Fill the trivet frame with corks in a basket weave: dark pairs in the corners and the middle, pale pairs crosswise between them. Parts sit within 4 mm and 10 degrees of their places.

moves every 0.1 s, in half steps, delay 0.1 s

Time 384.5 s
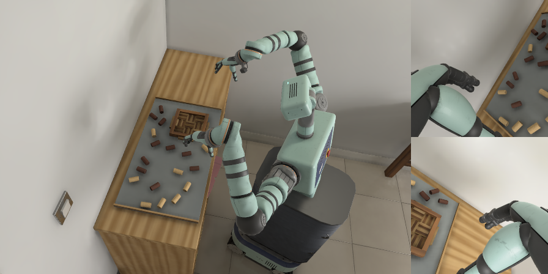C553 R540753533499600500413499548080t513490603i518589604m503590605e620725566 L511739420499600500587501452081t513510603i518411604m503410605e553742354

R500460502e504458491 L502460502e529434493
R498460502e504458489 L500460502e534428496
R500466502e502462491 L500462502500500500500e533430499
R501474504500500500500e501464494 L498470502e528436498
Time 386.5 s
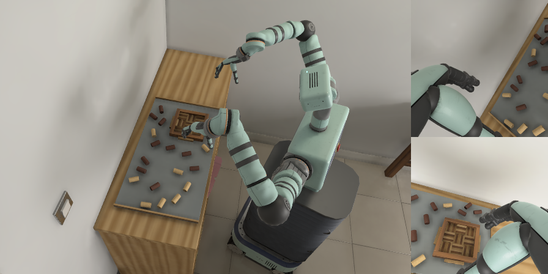C553 R539745516494588453416521549080t513490603i518589604m503590605e624711564 L509728420500600500587500451081t513510603i518411604m503410605e565718353

R508468426413524495500e513510513
R505452433403530489500e513508511
R502440444394536483500e513512513
R494426462386542477500e516512515
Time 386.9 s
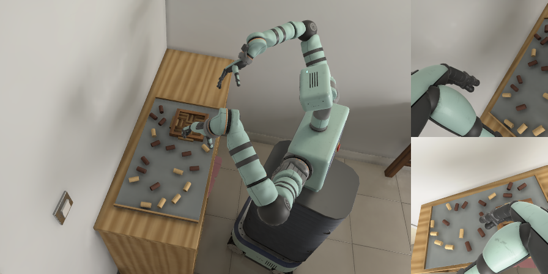C553 R539736499484539409428558538080t513490603i518589604m503590605e627713567 L509728420500600500587500451081t513510603i518411604m503410605e565718353

R487420487381548472500e518512514
R479420515375552465500e520512514
R471424544369554458500e518514514
R464426568362556453500
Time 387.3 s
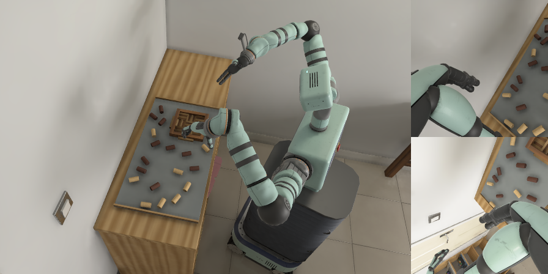C553 R534716498449464422455589488080t513490603i518589604m503590605e632714570 L509729420500600500587500451081t513510603i518411604m503410605e565718353

R461426583356554451500
R465432588350550452500
R471446589346546455500
R480466584345542457500
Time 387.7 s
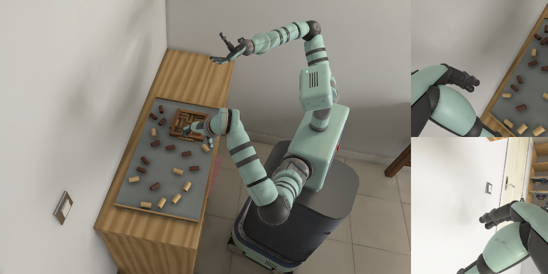C553 R524701519413451507466548419080t513490603i518589604m503590605e633715570 L509728420500600500587500452081t513510603i518411604m503410605e565718353

R491490576348540461500
R502512561352538464500
R508534545363540465500
R511554530377542462500
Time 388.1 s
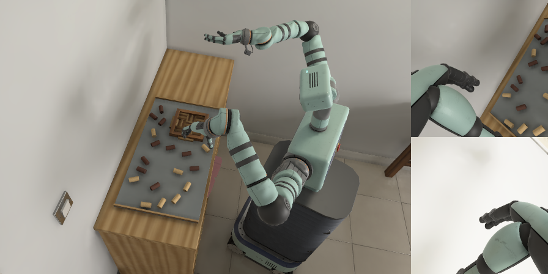C553 R521704536418523553442464427080t513490603i518589604m503590605e631715570 L509728420500600500587500451081t513510603i518411604m503410605e565718353

R516570515393546461500
R520580506409548459500
R524584499423548458500
R530578495437546459500e476492485
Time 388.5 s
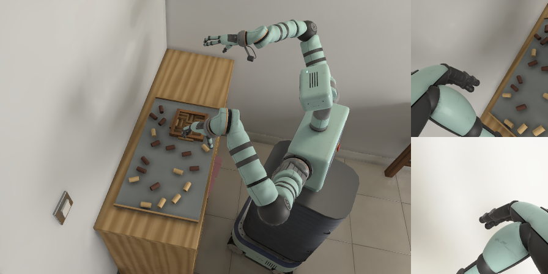C553 R525723539453581535412453490080t513490603i518589604m503590605e628713568 L509728420500600500587500452081t513510603i518411604m503410605e565718353

R533566491448544462500e477496487
R534552488460540466500e478496486
R532540489469534472500e481496488
R528530489476530477500e486496491
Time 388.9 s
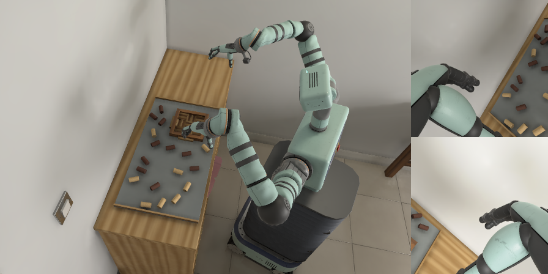C553 R533738536486598511407483532080t513490603i518589604m503590605e624712565 L509729420500600500587500451081t513510603i518411604m503410605e565718353

R524522490483522481500e488498492
R519514494489516486500e490500494
R512506497494510491500
R506500499
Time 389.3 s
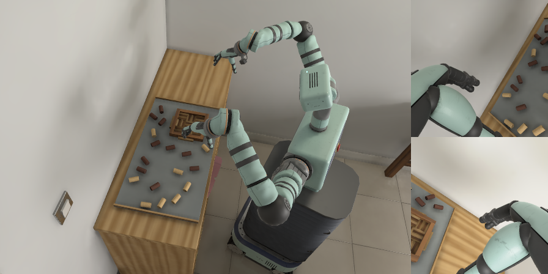C553 R538743534500600501412500548080t513490603i518589604m503590605e621711563 L509728420500600500587500451081t513510603i518411604m503410605e565718353

hold
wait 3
R504496501
R507496503
hold
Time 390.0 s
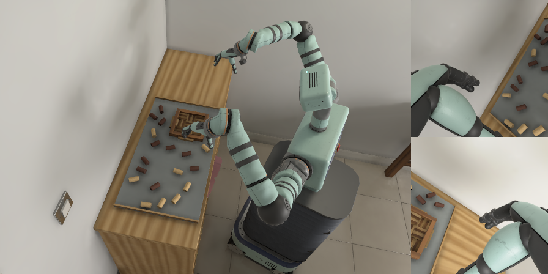C553 R538744534501600500412501548080t513490603i518589604m503590605e621711562 L509728420500600500587500451081t513510603i518411604m503410605e565718353

R504496501
hold
hold
B501501501
B505507507
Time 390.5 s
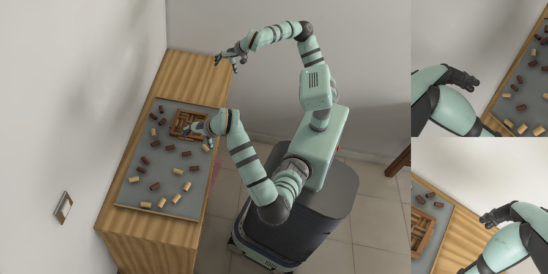C553 R539743534501600500412501548080t513490603i518589604m503590605e622711563 L509728420500600500587500451081t513510603i518411604m503410605e565718353

B511518516
B518529525
B523537532
B527544539
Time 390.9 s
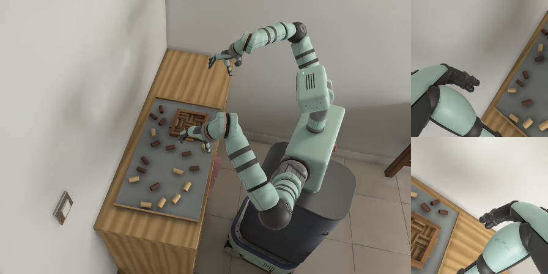C553 R529743527500600500410500544080t513490603i518589604m503590605e608711557 L505727412499600499590500456081t513510603i518411604m503410605e562718345

B530550544
R506494497 B532553546
B532552546
B529549543
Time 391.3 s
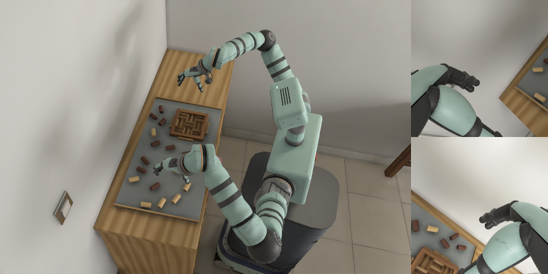C553 R496743497501600501405501532080t513490603i518589604m503590605e573711539 L487728380500600500595500468081t513510603i518411604m503410605e555718323

B526544539
B523537533
B518528525
B511518515
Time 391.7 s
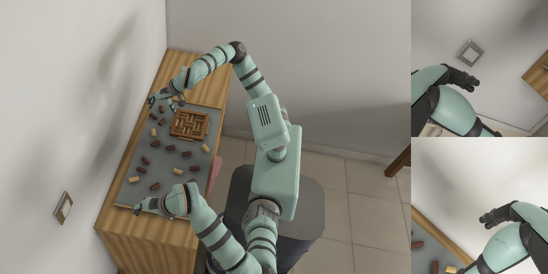C553 R471743465501600501402501520080t513490603i518589604m503590605e543711519 L477729348500600500598500480081t513510603i518411604m503410605e551718301

B504507506
hold
hold
hold
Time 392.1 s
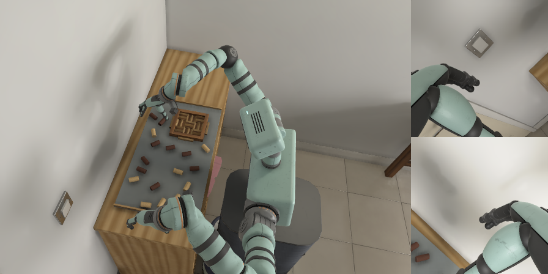C553 R467743459501600501402501517080t513490603i518589604m503590605e537711514 L476728342500600500598500482081t513510603i518411604m503410605e551717296

hold
hold
hold
hold
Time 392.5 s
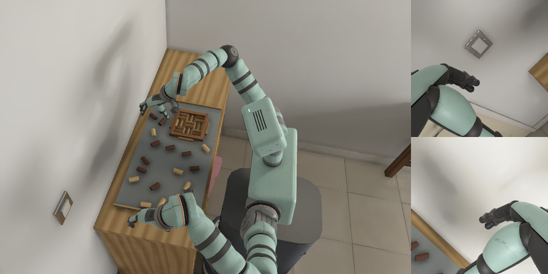C553 R467743459501600501402501518080t513490603i518589604m503590605e536711513 L476729342500600500598500482081t513510603i518411604m503410605e551718296

hold
hold
E498501
E481512
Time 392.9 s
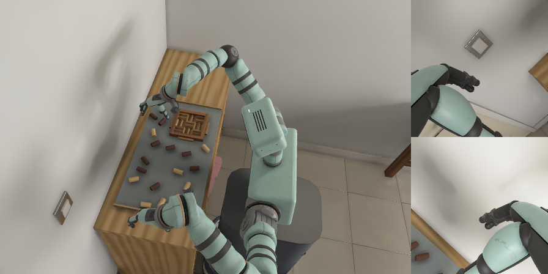C553 R467743459501600501402501518080t513490603i518589604m503590605e536711513 L476728342500600500598500482081t513510603i518411604m503410605e551718296

E453529
E427546
E416552
E427545
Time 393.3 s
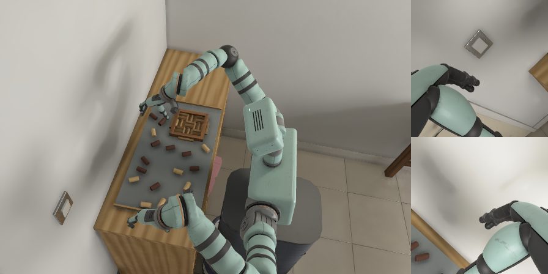C553 R467743459501600501402501518080t513490603i518589604m503590605e536711513 L476728342500600500598500482081t513510603i518411604m503410605e551718296

E455528
hold
hold
hold
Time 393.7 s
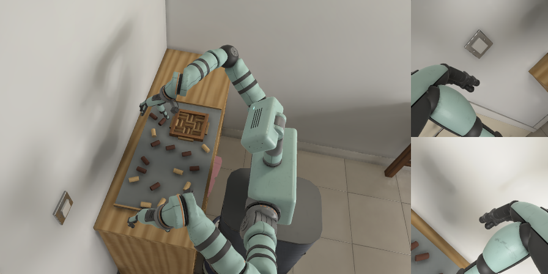C553 R467743459501600501402501518080t513490603i518589604m503590605e536711513 L476728342500600500598500482081t513510603i518411604m503410605e551718296

hold
hold
hold
R513508506500496500500t500504501i500497501m500496500
R525520511499490498500t500509501i500491501m500490500
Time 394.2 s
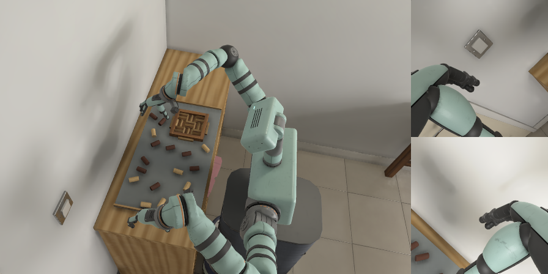C553 R467744459501600501401501517080t513490603i518589604m503590605e536711513 L476728342500600500598500482081t513510603i518411604m503410605e551718296

R540540521499484496500t500511501i500489501m500488500
R554560531498478494500t500513500i500488500m500488500
R564574534499474492500t500511500i500490500m500488500
R566584535499472492500t500511500i500489500m500488500
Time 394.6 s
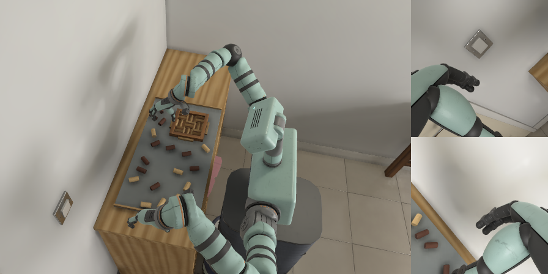C553 R477755464504600501400504503059t513503605i518575606m503576605e541716522 L476728342500600500598500482081t513510603i518411604m503410605e551718296

R565590533499472492500t500506500i500497500m500498500
R567592533499472492500t501523497i500487499m500494499
R567590531501472491500t500503500i500497500m500497500
R565588532501472491500t501512498i500490499m500492499
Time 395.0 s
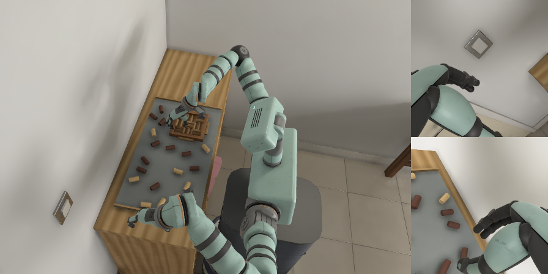C553 R491776472509600502402509481033t513519604i518564605m504567605e552727536 L476728342500600500598500482081t513510603i518411604m503410605e551718296

R565588533501472491500t499493501i500502500m500499500
R565590533501472491500
R565590532501472491500
R562584528502474493500
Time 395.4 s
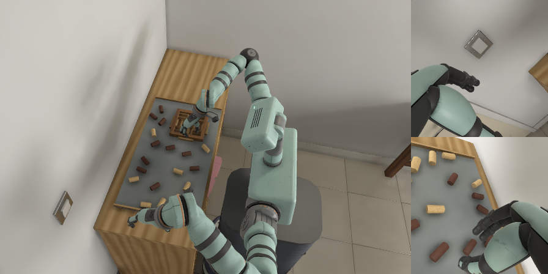C553 R505797480514599506409515461035t513516605i518564605m504564605e565736543 L476728342500600500598500482081t513510603i518411604m503410605e550718296

R544556519503482495500
R523528512503490495500
R514520506501492497500e506528506
R514518506502494499500e512548511
